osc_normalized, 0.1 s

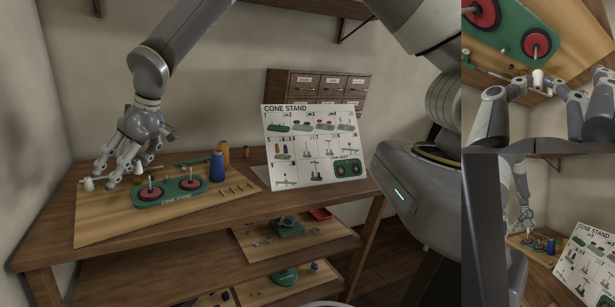R 739 -21 897, 30 -6 -95, 20 98 0, 15, tips 0 -21 175, 30 106 171, 0 18 177, -30 99 175. Base. Camera 347 447 1170, 24 -89 -38, -96 -28 5

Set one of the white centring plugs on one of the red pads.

[-0.055, 0.000, 0.015, 0.000, 0.000, 0.000, 0.99, 0.000, 0.000, 0.000, 0.000, -0.008, 0.003, 0.000, 0.000, 0.000, 0.000, 0.000, 0.000, 0.000, 0.000, 0.000]
